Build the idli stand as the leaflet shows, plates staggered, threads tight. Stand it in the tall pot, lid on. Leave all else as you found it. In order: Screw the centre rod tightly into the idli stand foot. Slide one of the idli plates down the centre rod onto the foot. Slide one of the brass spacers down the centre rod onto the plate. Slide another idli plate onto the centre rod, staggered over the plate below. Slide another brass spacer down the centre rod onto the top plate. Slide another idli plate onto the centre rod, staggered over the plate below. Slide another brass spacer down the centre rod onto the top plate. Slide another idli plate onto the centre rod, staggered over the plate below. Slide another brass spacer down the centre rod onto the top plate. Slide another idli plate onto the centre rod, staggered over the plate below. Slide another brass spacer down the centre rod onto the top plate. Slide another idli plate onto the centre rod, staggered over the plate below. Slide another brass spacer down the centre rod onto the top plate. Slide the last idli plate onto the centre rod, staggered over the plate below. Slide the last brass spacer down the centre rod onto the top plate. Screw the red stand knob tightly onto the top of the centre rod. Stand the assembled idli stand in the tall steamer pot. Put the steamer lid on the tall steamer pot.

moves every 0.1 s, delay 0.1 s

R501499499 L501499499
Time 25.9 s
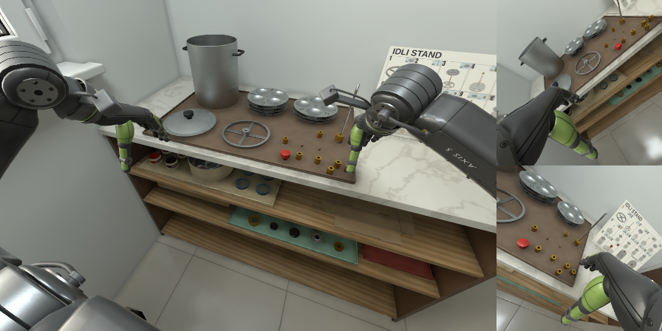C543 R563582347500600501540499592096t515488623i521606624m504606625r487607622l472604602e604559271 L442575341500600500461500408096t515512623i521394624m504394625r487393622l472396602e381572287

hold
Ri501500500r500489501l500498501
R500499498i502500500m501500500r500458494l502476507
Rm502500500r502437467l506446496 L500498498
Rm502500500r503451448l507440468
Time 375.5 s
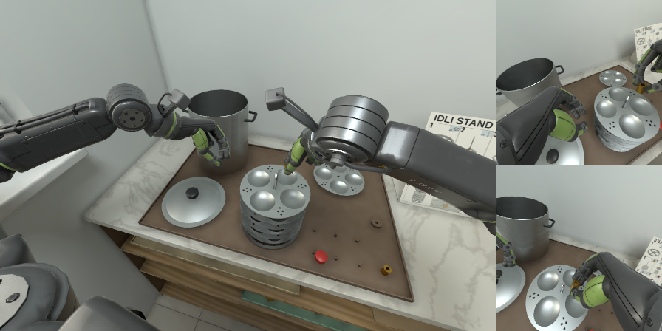C543 R524580335469594515543500590011t515533624i523560626m506557625r490543556l478542551e596558277 L481586349546587481462500408012t515466624i524440625m506440625r490460566l478461559e385557297

R486504506
R491505503501500500500
R496506500
R500505499
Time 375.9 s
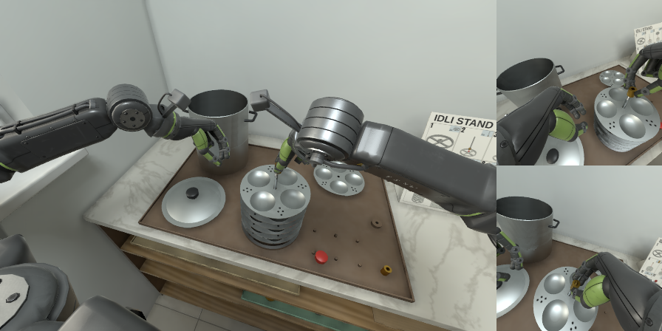C543 R518582338469594516543499590011t515533624i523560626m506557625r490543556l478542551e591559279 L482586349546587481462500408012t515466624i524440625m506440625r490460566l478461559e385557296

hold
R501500498
hold
Rt500506498i500496498m500498499
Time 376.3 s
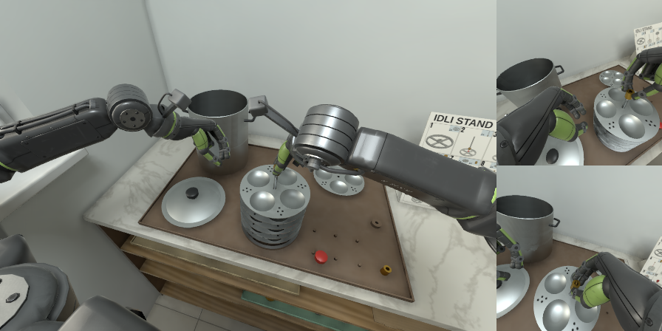C543 R518584338469594516543499590011t515533624i523560626m506557625r490543556l478542551e591560279 L482586349546587481462500408012t515466624i524440625m506440625r490460566l478461559e385557297

hold
R501503499
R501508498
R500515498
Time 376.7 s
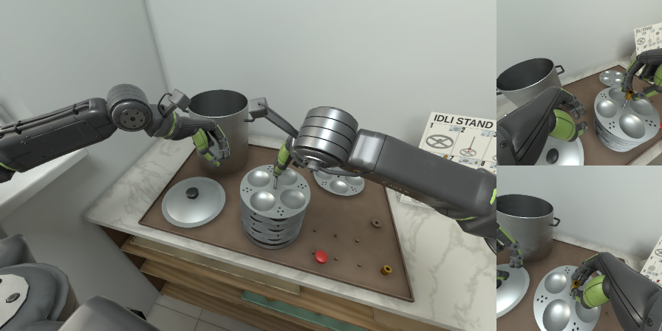C543 R518585338469594516543499590011t514533624i524559625m506558625r490543556l478542551e591560279 L481586349546587481462500408012t515466624i524440625m506440625r490460566l478461559e385557297

R500521499
R501522498
R501518499
R501511499
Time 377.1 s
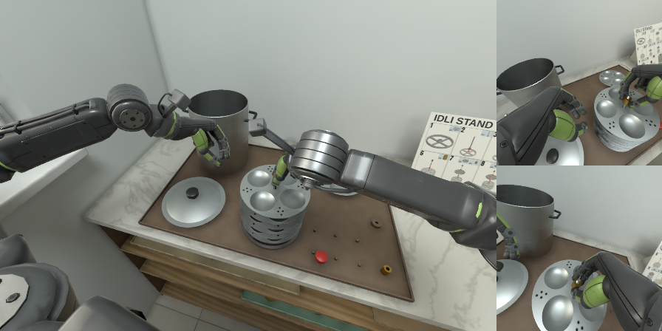C543 R518594338469594516543499590010t514533623i524559625m506558625r490543556l478542551e592565278 L482586349546587481462500408012t515466624i524440625m506440625r490460566l478461559e385557297

R501506498t500504499i499498499m500498499
R501503498t500501500i500499500m500499500
Rt500499500i500501500m500501500
Rt500497500i500503500m500503500
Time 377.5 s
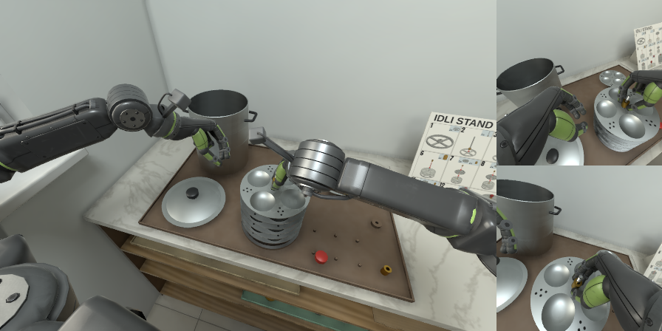C543 R518597338469594516543499590011t514533624i524559625m506558626r490543556l478542551e592567278 L482586349546587481462500408012t515466624i524440625m506440625r490460566l478461559e385557297

Rt500495500i500505500m500505500
Rt500496500
Rt500498500i500503500m500506500r500499504l501498502
Rl500499503
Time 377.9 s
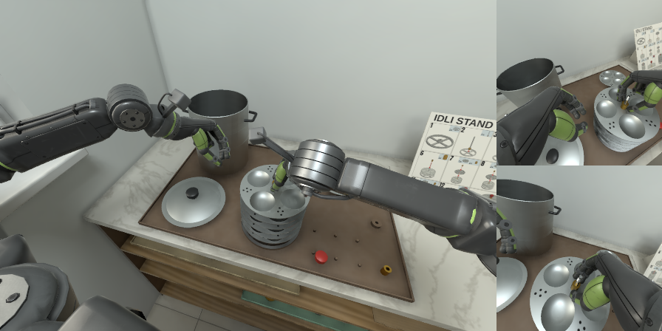C543 R518597338469594516543499590021t514528624i524564625m506563626r490543556l478542551e592567278 L482586349546587481462500408012t515466624i524440625m506440625r490460566l478461559e385557297

Rt501499501i500502501r500497504l500498505
Rr500499505
Rr500499505
Rm501500500r500501503l501500502
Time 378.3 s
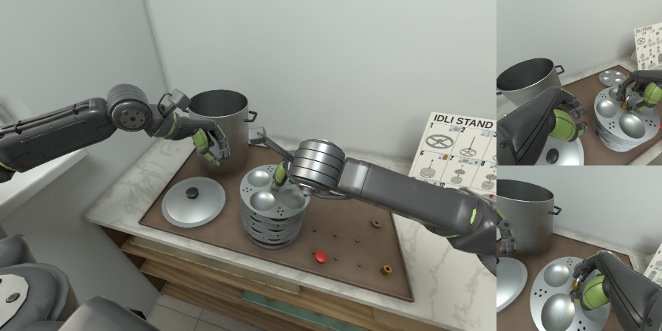C543 R518597338469594516543499590025t515527625i524567626m506567625r490540563l478539556e592567278 L481586349546587481462500408012t515466624i524440625m506440625r490460566l478461559e385557297

Rr500500502
R501498498l500500502 L501498500
R507493495 L504494506
R514489493t500502500i500498500m500499500r500500501 L508489514e510500515
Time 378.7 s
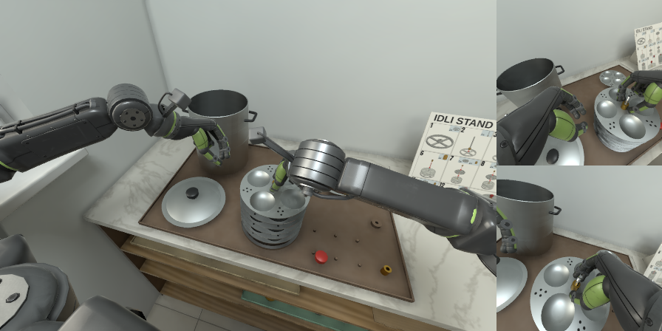C543 R518596338469594516543499590025t515527625i524567626m507567625r490540565l478539558e592567278 L482586349546587481462500408012t515466624i524440625m506440625r490460566l478461559e385557297

R518488497t500506499i499496499m500497499r499500500l501500500e511497493 L513483523
R519489505t500501500i500498500m500499500r500500501l501500501e509498494 L515480529
R518494518t500505499i499497499m500498499r500500499l501500500e503499498 L513481527
R515497529t500499500i500501500m500499500r501500500l500500501 L510484522
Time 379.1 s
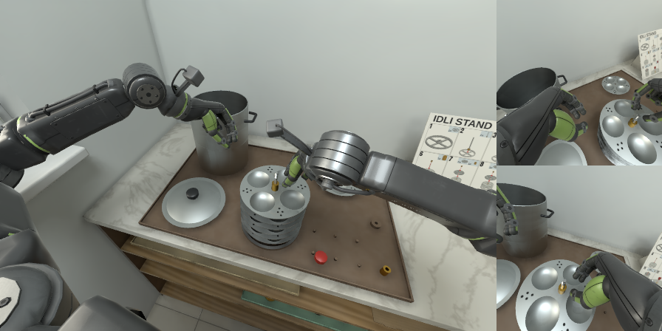C543 R526593339469594516543499590019t515530624i524564625m507565625r490540566l479539559e597566275 L487580361546587481462500408012t515466624i524440625m506440625r490460566l478461559e392558306

R512499529i500501500r500499500 L507489515
R510498523i500501500r500500501 L505491508
R508498516 L503495502
R506498510 L501497500
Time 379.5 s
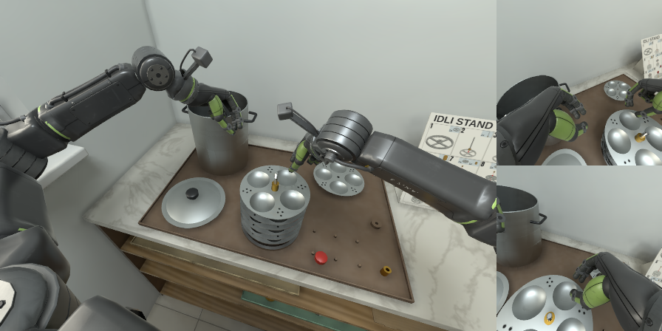C543 R531592351469594515543499590019t515530624i523564625m507564625r490540566l479539560e596565275 L489576367546587481462500408012t515466624i524440625m506440625r490460566l478461559e398558312

R504499504
hold
hold
hold
Rr500500499 B501496500
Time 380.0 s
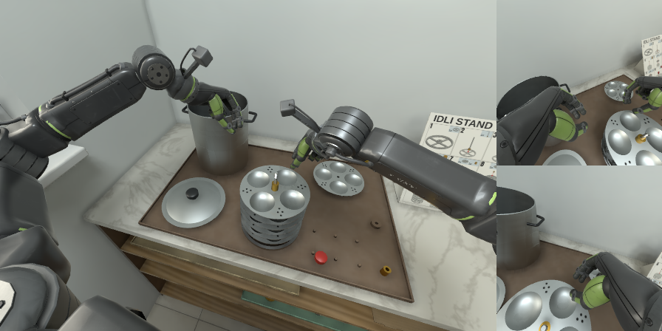C543 R532592353469594516543499590019t515529624i523564625m507564625r490540567l479539560e596564276 L489576367546587481462500408012t515466624i524440625m506440625r490460566l478461559e398558312

B502486500
B504472500
B506459499
B508449499
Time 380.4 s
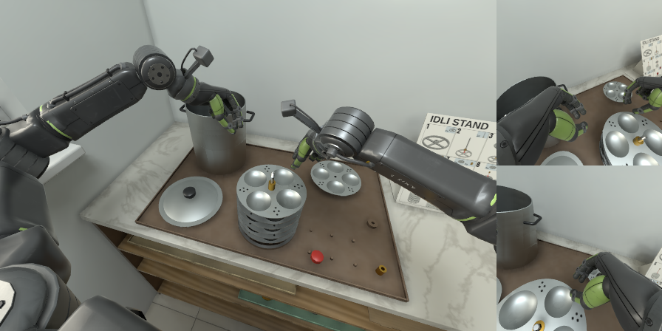C543 R534592353470594516543499590019t515529624i523564625m507564625r490540566l479539560e599565275 L491576367547586481462500407012t515466624i524440625m506440625r490460566l478461559e401558312

B509444499
B509444499
B508449499
B506457499
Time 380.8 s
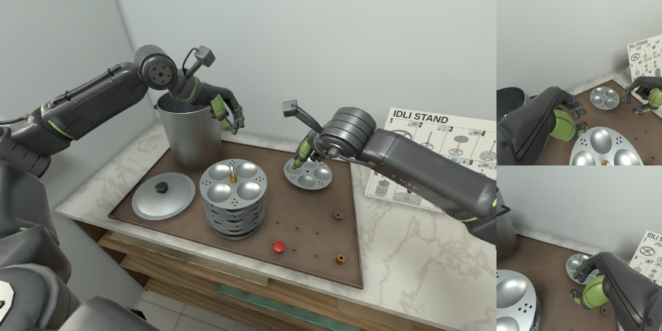C543 R533593353469594516543499590019t515529624i523564625m507564625r490540566l479539560e595565276 L490575367545587481462500408012t515466624i524440625m506440625r490460566l478461559e397558313

B504470499
B502484499
hold
R495499501
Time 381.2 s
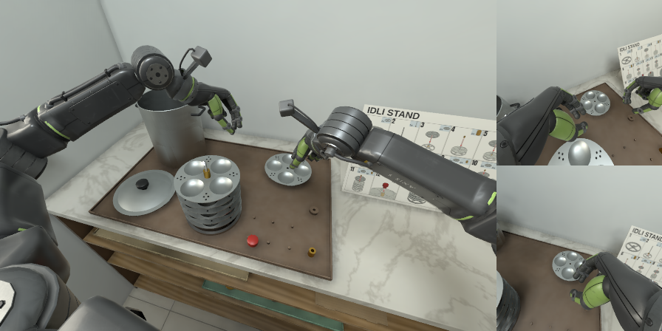C543 R531592353468594516543499590019t515529624i523564625m507564625r490540566l479539560e593564277 L488575367545587481462500408012t515466624i524440625m506440625r490460566l478461559e395558312

hold
hold
R505499497500500500500
R505499497
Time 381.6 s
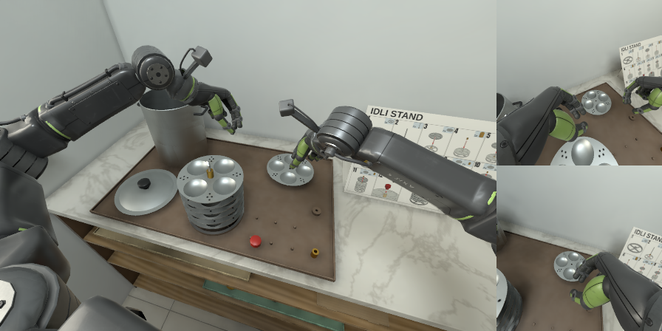C543 R532592353469594516543499590019t515529624i523564625m507564625r490540566l479539560e596564276 L489576367546587481462500407012t515466624i524440625m506440625r490460566l478461559e399558312

hold
hold
hold
hold
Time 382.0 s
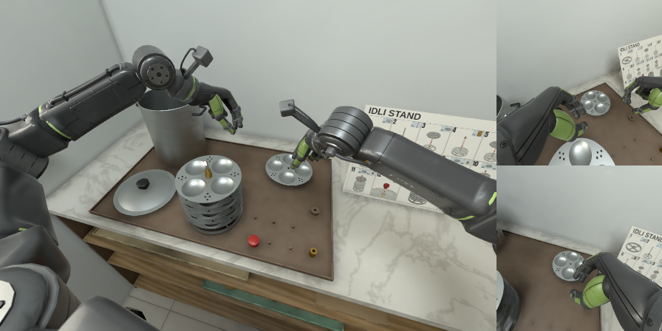C543 R532592353469594516543499590019t515529624i523564625m507564625r490540566l479539560e595564276 L489576367546587481462500408012t515466624i524440625m506440625r490460566l478461559e398558312

hold
Le499492500
Re500500500 Le497485498
Le498485497
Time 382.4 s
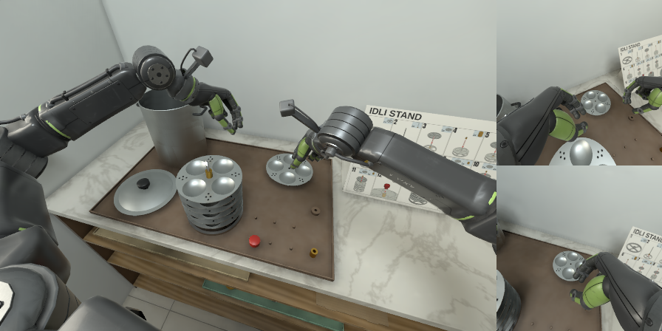C543 R532592353469594516543499590019t515529624i523564625m507564625r490540566l479539560e596564276 L490576367546587481462500408012t515466624i524440625m506440625r490460566l478461559e398557312

Le498487497
L500499498e498486497
Le498487497
Le501487499
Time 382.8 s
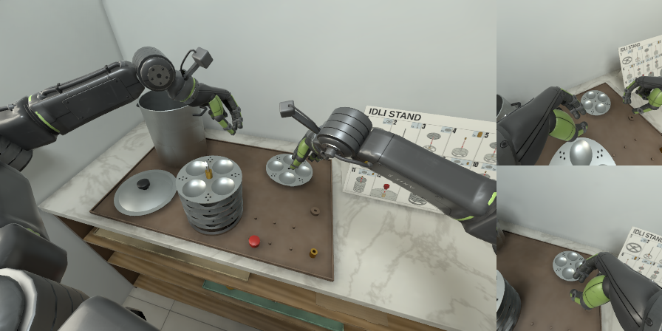C543 R532593353469594516543499590019t515529624i523564625m507564625r490540566l479539560e596564276 L489576367546587481462500408012t515466624i524440625m506440625r490460566l478461559e396551310

Le501487499
Le501488499
Le501486498
Le501487498
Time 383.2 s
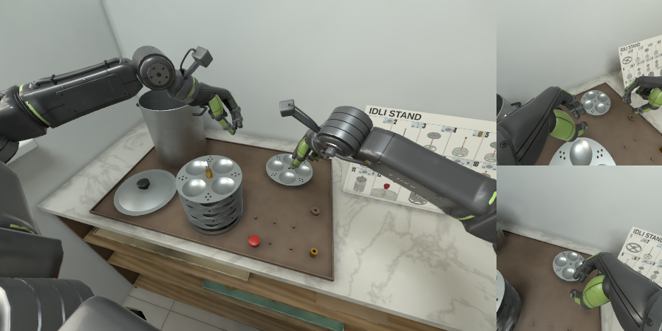C543 R532592353469594516543499590019t515529624i523564625m507564625r490540566l479539560e596564276 L489576367546587481462500408012t515466624i524440625m506440625r490460566l478461559e396545309

Le502488499
L500499498
hold
hold
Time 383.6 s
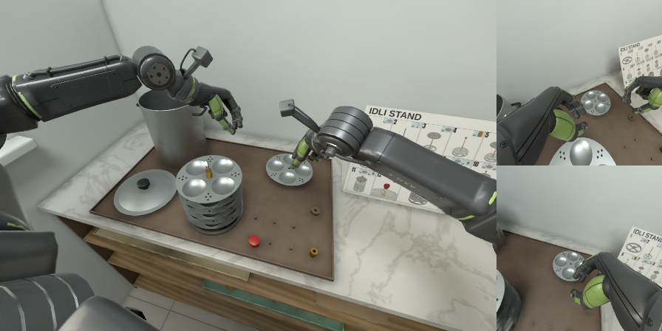C543 R532592353469594516543499590019t515529624i523564625m507564625r490540566l479539560e596564276 L489575367546587481462501408012t515466624i524440625m506440625r490460566l478461559e396540308

hold
R503502500499505504500 L505504503500497500500
R507506502498511508500 L511510509500493500500
R511512504496518513500 L518518518500488500500
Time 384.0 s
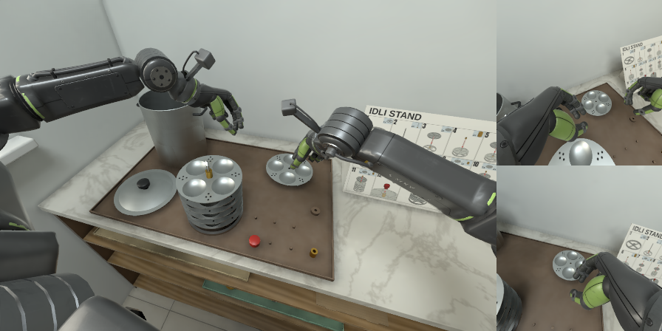C543 R533593354466593516548502588019t515529624i523564625m507564625r490540566l479539560e596565276 L491577369547587483465500406012t515466624i524440625m506440625r490460566l478461559e397540309

R514516506494525518500 L524526525500483500500
R517519508493529521500 L530532530500479500500
R517520508492531523500 L533536534501477500500
R517521507492532523500 L535537535501477500500
